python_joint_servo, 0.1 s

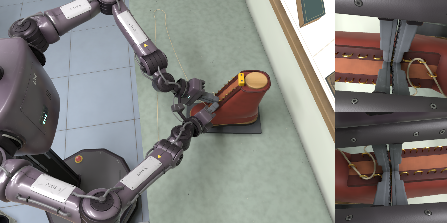R joints 85 25 -115 81 10 -6 25, 675 73 158, 61 73 -30, 48 -4 87, 2. L joints 91 38 -111 98 -21 -46 32, 679 101 157, 87 -9 -49, -49 4 -87, 3. Torso joints 714. Base. Camera 565 -500 1103, -5 51 -86, 100 -3 -8
right.servo_j([1.479, 0.444, -2.013, 1.409, 0.183, -0.108, 0.432])
right.gripper.move(0.002)
left.servo_j([1.582, 0.658, -1.930, 1.713, -0.374, -0.809, 0.555])
left.gripper.move(0.003)
torso.move(0.714)
base.move(0.000, 0.000, 0.000)

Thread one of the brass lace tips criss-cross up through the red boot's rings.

right.gripper.move(0.000)
left.servo_j([1.581, 0.658, -1.929, 1.712, -0.372, -0.810, 0.555])
left.gripper.move(0.018)
